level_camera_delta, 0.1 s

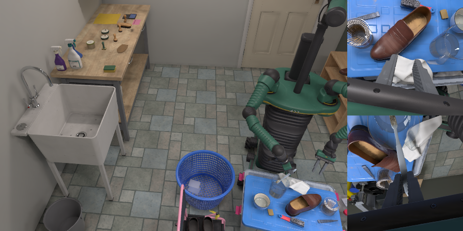R 754 1511 1025, 54 84 1, -2 0 100, 11. L 935 1533 1035, -26 90 -34, -87 -7 48, 32. Base. Camera 2215, -1 70 72, 100 1 0

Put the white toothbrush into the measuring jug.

R497544500500500500489 L500500500500500500500 B500500500
